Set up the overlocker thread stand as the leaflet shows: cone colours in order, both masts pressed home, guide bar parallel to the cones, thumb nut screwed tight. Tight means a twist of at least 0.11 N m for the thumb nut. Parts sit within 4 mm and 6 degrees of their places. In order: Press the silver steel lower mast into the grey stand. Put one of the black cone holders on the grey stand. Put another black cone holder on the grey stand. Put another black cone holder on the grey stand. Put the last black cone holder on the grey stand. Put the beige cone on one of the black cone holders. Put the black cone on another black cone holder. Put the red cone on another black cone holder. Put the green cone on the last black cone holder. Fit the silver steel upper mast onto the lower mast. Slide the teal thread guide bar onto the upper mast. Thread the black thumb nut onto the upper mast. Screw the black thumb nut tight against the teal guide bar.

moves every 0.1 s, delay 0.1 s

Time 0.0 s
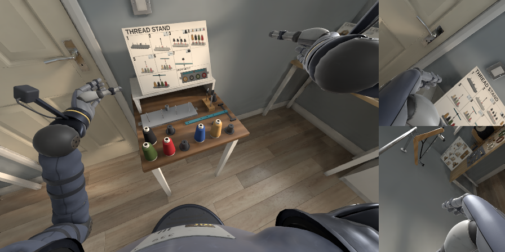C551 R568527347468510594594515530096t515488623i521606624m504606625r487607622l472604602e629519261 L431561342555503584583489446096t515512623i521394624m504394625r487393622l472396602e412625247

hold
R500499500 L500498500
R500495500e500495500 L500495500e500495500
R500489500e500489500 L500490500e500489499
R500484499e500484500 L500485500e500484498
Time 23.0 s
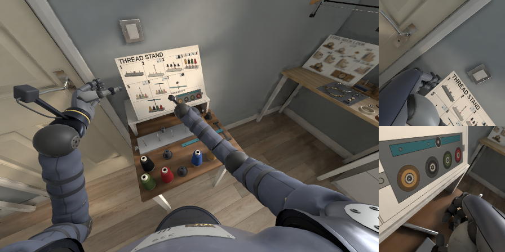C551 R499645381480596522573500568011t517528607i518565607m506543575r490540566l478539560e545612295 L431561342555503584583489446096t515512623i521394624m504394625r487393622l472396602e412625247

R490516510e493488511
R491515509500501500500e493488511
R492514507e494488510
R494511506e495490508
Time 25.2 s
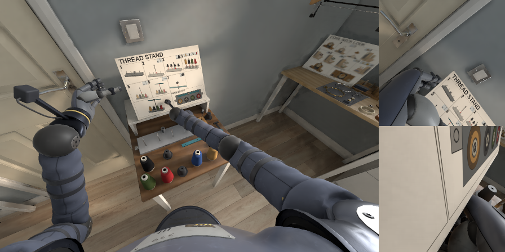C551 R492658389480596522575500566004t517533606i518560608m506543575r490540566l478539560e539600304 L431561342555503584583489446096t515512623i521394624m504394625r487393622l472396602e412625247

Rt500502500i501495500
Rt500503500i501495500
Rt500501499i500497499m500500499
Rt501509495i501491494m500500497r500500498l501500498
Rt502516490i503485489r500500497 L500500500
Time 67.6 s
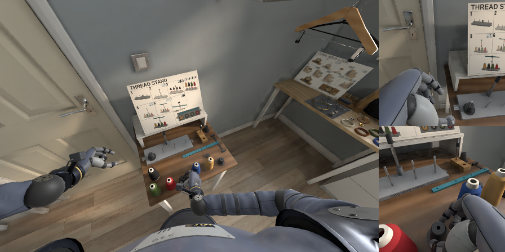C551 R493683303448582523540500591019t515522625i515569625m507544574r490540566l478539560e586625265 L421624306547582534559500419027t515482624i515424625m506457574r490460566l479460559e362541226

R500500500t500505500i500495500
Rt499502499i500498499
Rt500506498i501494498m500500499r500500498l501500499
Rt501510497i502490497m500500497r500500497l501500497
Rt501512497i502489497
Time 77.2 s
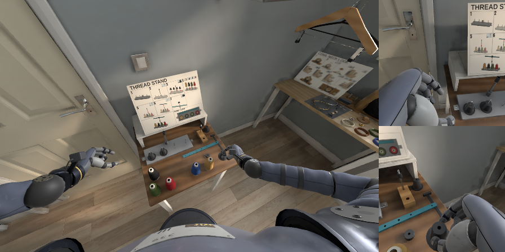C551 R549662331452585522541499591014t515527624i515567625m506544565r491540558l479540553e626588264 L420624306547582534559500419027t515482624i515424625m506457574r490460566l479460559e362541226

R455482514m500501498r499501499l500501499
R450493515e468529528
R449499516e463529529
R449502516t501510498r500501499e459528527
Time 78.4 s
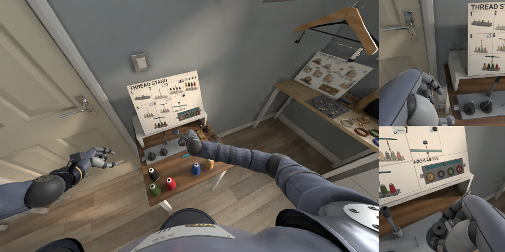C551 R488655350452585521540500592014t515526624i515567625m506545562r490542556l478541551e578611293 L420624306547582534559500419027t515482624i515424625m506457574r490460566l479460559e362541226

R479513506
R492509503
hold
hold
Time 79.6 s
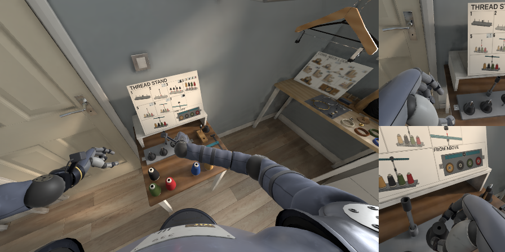C551 R477667353453585522540498592014t515526624i515567625m506545562r490542556l478541551e565615292 L421624306547582534559500419027t515482624i515424625m506457574r490460566l479460559e362541226

R501524500e494504495
R500518500e495504496
R500512500e496502497
R501506499
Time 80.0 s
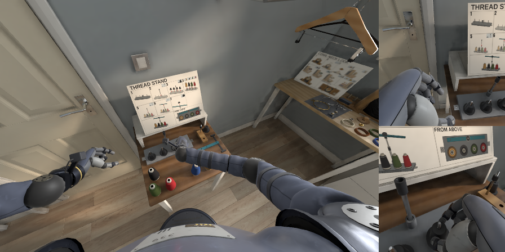C551 R477677353453585522540499592014t515527624i515567625m506545562r490542556l478541551e562617290 L421624306547582534559500419027t515482624i515424625m506457574r490460566l479460559e362541226

hold
hold
R500500500
Rt500508498i501492498r500501500
R500499500t500503500i500497500
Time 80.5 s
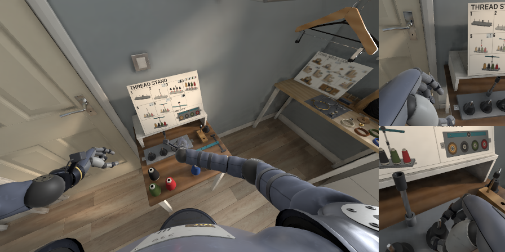C551 R477679353453585522540499592014t515527624i515567625m506545562r490542556l478541551e562617290 L421624306547582534559500419027t515482624i515424625m506457574r490460566l479460559e362541226

R500498500t500499500i500501500r500499500
R500498500t500498500i500502500r500499500
R501495500t500497500i500503500
R502485500500501501500t500496500i500504500
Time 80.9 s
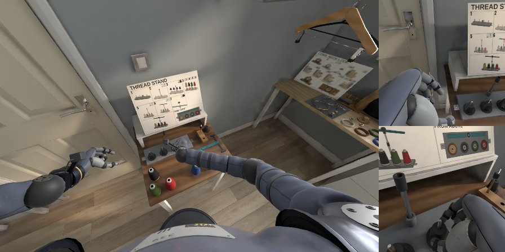C551 R477678353453585522540499592017t515525624i515569625m506545562r490542556l478541551e562617290 L421624306547582534559500419027t515482624i515424625m506457574r490460566l479460559e362541226

R505474500t500488500i500512500m500499505r500500503l500500503
R517467501500503501500t500488500i500511500m500499506r500499504l500499503e522492506
R530467503500504501500i500509500m500500506r500499507l500500505e532490505
R543478505500503501500m500500506l501499504e540490499
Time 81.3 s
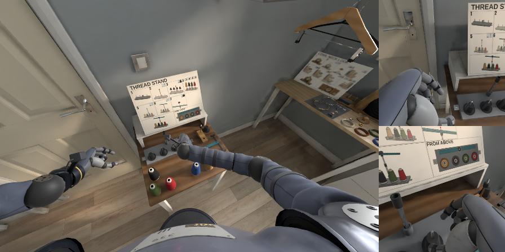C551 R482667353452585524543499590034t515514624i515580625m506544567r490541560l478541554e567616291 L421624306547582534559499419027t515482624i515424625m506457574r490460566l479460559e363541226

R550490506500503501500m500500506r500500504l500500503e543491494
R553498510500503501500e542490492
R551501515500503501500r500500502l500500502e538488493
R548502521500503501500e531486495
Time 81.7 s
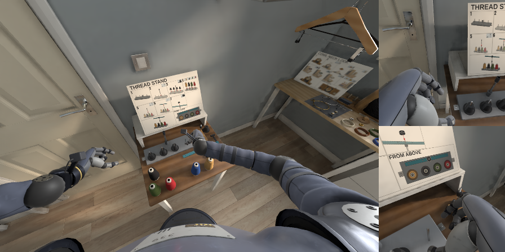C551 R502662357452584526547499588037t514511624i515583625m506544574r490541564l478540557e584611290 L420624306547582534559500419027t515482624i515424625m506457574r490460566l479460559e362541226

R545501527501503501500e525486498
R542501533501503501500l500499501e518487501
R539501538500503501500e511488505
R535501541500503501500e504489509
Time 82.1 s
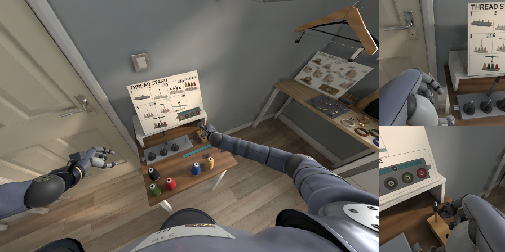C551 R521663369452583529551500586037t515511624i515583625m506544574r490541566l478540559e595606289 L420624306547582534559500419027t515482624i515424625m506457574r490460566l479460559e362541226

R531502542500503501500l501500500e498490511
R528507542500504501500e492493512
R525512538501503501500e487497512
R516518524501502500500
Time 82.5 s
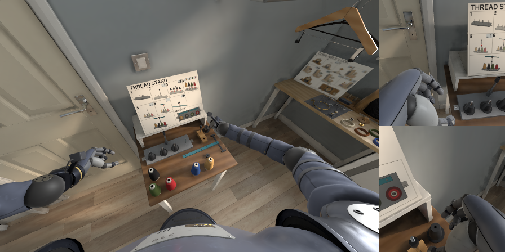C551 R534665387452582531555501584037t515511624i515583625m506544574r490541566l479539559e595602293 L420624306547582534559500419027t515482624i515424625m506457574r490460566l479460559e362541226

R507520509
R501513501500501500500
R500505499
hold
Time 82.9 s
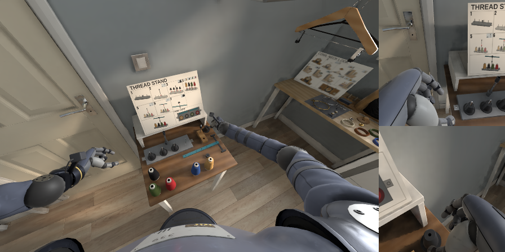C551 R537671392452582532556501583037t515511624i515583625m506544574r490541566l479539559e590603295 L421624306547582534559500419027t515482624i515424625m506457574r490460566l479460559e362541226

hold
R494505504t500504500i500496500
R489512507t500505500i500495500
R489516507i500495500
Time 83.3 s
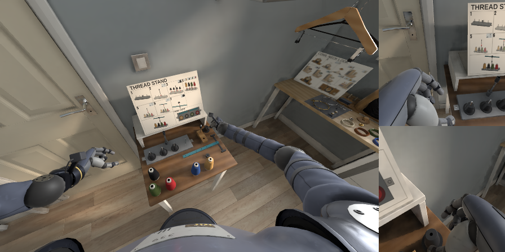C551 R535673393452582532556501583035t515513624i515581625m506544574r490541566l479539559e588604295 L420624306547582534559500419027t515482624i515424625m506457574r490460566l479460559e362541226

R492519505t500504500i500495500
R496519502t500504500i500495500
R499516500501499500500i500495500
R501509500t500504500i500495500
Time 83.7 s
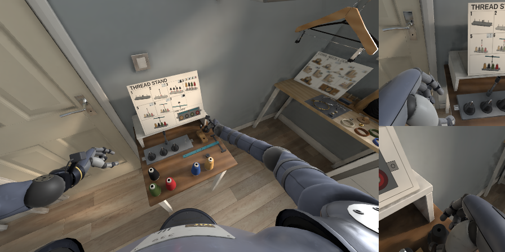C551 R532681394452582532556501583026t515518624i515575625m506544574r490541566l479539559e580607296 L421624306547582534559500419027t515482624i515424625m506457574r490460566l479460559e363541226

R500503500t500504500i500495500
Rt500504500i500495500
Rt500504500i500495500
Rt500504500i500495500
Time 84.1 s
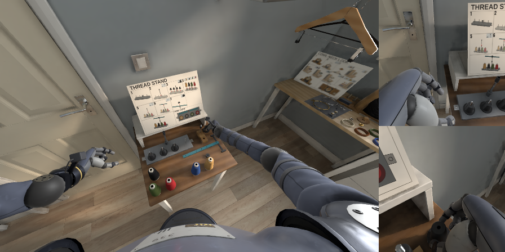C551 R532683394452582532555500583019t515522624i515569625m506544574r490541566l479539559e578608296 L421624306547582534559500419027t515482624i515424625m506457574r490460566l479460559e362541226

Rt500505500i500495500
Rt500502500i500497500
Rt500504499i500496499
Rt501508498i501491498m500500498r500500498l500500498
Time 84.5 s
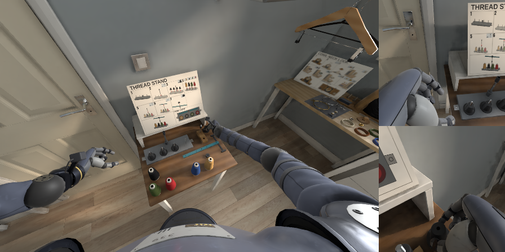C551 R532683394452582532555500583016t515524625i515567626m506544574r490541566l479539559e578608296 L420624306547582534559500419027t515482624i515424625m506457574r490460566l479460559e362541226

Rt501512497i502488496m500500497r500500497
Ri502489497m500500497l501500497
Rt501512497i502488496m500500497r500500497
R500498500i501488497m500500497r500500497l501500498
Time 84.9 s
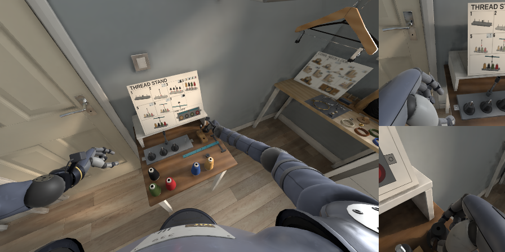C551 R532683394452582532555500583014t515526624i516565625m506544571r490540563l479539557e578608296 L421624306547582534559500419027t515482624i515424625m506457574r490460566l479460559e362541226

R500486500m500500497l500500498
R501472501500498500500m500500497r500500497l500500498e521486504
R501457501500496500500e529478507
R500449499500494500500m500500497r500501497l500500498e532475506
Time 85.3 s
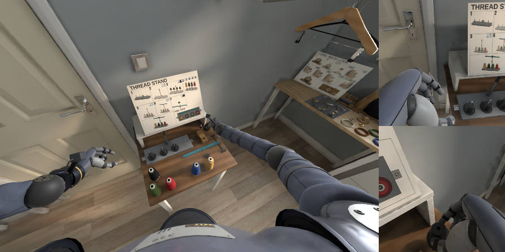C551 R533675395452582531554500584014t515526624i515566625m506544567r491540560l479540554e583606297 L421624306547582534559500419027t515482624i515424625m506457574r490460566l479460559e362541226

R496446496500493500500e530474505
R491448492499492500500m500500497l500501498
R479459483499492500500m500501498r499501498
R468473474500491500500
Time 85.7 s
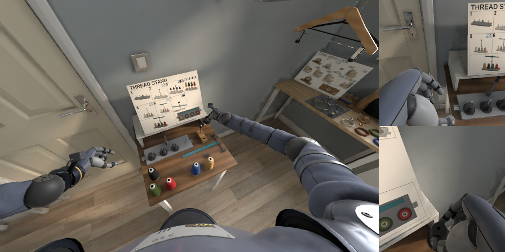C551 R530652392449582526545500589014t515526624i515566625m506544564r491541557l479540552e595595299 L420624306547582534559500419027t515482624i515424625m506457574r490460566l479460559e362541226

R461490467500492500500
R459501465500493500500r500502499l500501499e494508498
R458508464500493500500e490511499
R459509466500493500500e487513498
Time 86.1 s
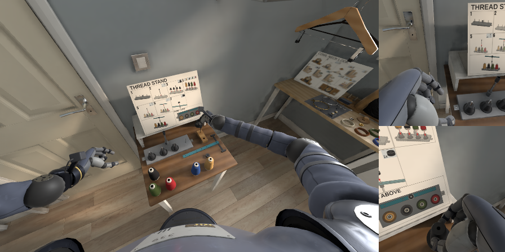C551 R513649378447582521535499594014t515526624i515566625m506545563r490543556l478541551e596595298 L421624306547582534559500419027t515482624i515424625m506457574r490460566l479460559e362541226

R459512465499493500500e484515497
R462515468500493501500e484515497
R472519477500495501500
R485521487500497500500
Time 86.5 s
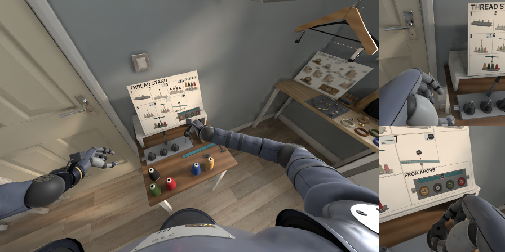C551 R497655364445582515526500597014t515526624i515566625m506545563r490543556l478542551e590601297 L421624306547582534559500419027t515482624i515424625m506457574r490460566l479460559e362541226

R495514495
hold
hold
hold
R500504499
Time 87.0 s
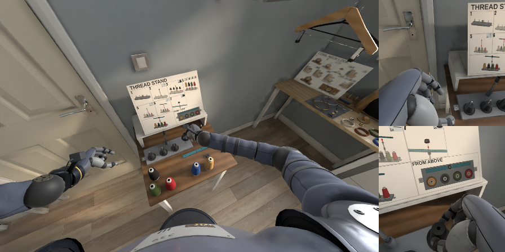C551 R494659362444582514524500597014t515526624i515566625m506545563r490543556l478542551e586605295 L420624306547582534559500419027t515482624i515424625m506457574r490460566l479460559e362541226

R500509498501500501500
R500513498
R501516499
R500522500
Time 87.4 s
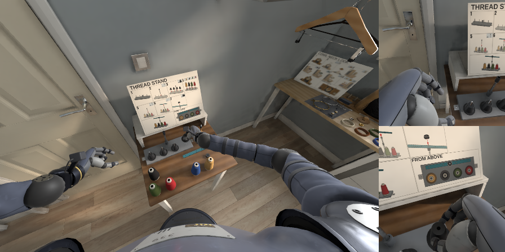C551 R495663361444581515524499597014t515526624i515566625m506545563r490543556l478542551e586607294 L421624306547582534559500419027t515482624i515424625m506457574r490460566l479460559e362541226

R500527500
R500526499e491508496
R500523499
R501517500
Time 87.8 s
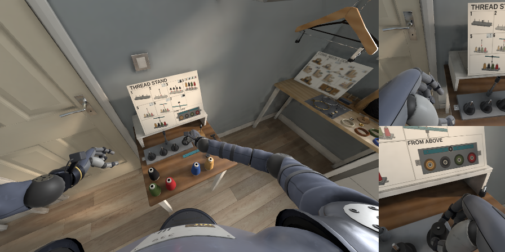C551 R495673361444581515524499597014t515526624i515566625m506545563r490543556l478542551e583610291 L421624306547582534559500419027t515482624i515424625m506457574r490460566l479460559e362541226

R501512499
R500506499
hold
hold
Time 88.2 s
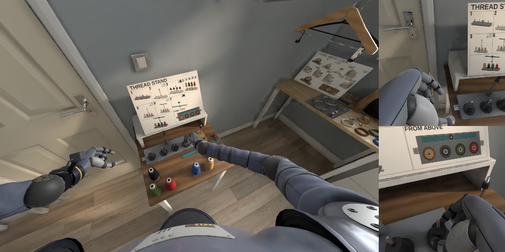C551 R495678361444581515524499597014t515526624i515566626m506545563r490543556l478542551e580613290 L421624306547582534559500419027t515482624i515424625m506457574r490460566l479460559e362541226

R501499500t501508499i502490498
R500498500t500503499i500497499
R500497500t500499500i500501500
R501495499t500498500i500502500
R504487496500499499500t500497500i500503500
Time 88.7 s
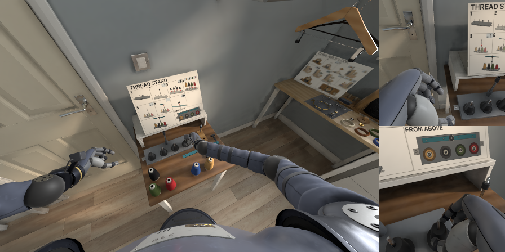C551 R495678361444581515524499597016t515525624i515568626m506545563r490543556l478542551e581612290 L421624306547582534559500419027t515482624i515424625m506457574r490460566l479460559e362541226

R509478492t500496500i500504500
R519473483500497499500t500488500i500512500m500499505r500498504l500499504e532484498
R529474474499496499500t500481500i500519499m500498507l500499503e543480493
R535476468499495498500t500485500m500498508r500498507l501498506e546479487
